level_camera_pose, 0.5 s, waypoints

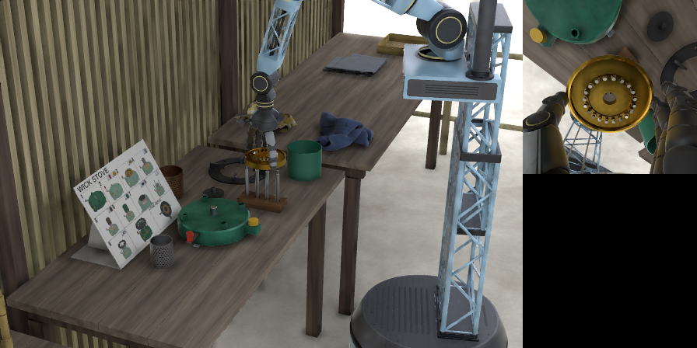R 13 1207 2674, 1 100 0, -30 1 95, 140, tips 0 -83 177, 30 94 176, 0 80 179, -30 95 176. Base. Camera 1420, 0 43 90, 100 0 0
R503802919501600500470501595140t500500500i500500500m500500500r500500500 B500500500

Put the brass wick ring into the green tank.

R469814888501600500510500600126t500528504m500457503
